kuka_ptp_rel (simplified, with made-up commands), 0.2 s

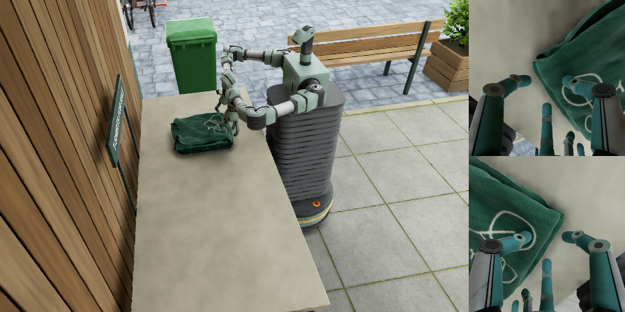R joints 94 30 -99 112 114 -98 -66, 471 -108 892, 10 0 -99, -99 3 -10, 57, tips 0 -37 147, 32 18 147, -32 18 147. L joints 91 25 -94 109 115 -103 -65, 473 71 892, 11 0 -99, 99 -3 11, 58, tips 0 37 146, 32 -18 147, -32 -18 147. Torso joints 325. Base. Camera 729 1694 2117, -12 -75 -65, -98 20 -4

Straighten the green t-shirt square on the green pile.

R: PTP_REL {A1 -1.33, A2 -0.07, A3 -0.23, A4 -0.17, A5 -1.63, A6 0.54, A7 -0.09}
R: GRIP(57.5)
L: PTP_REL {A1 -1.35, A2 -0.09, A3 -0.23, A4 -0.26, A5 -1.64, A6 0.51, A7 -0.25}
L: GRIP(58.3)
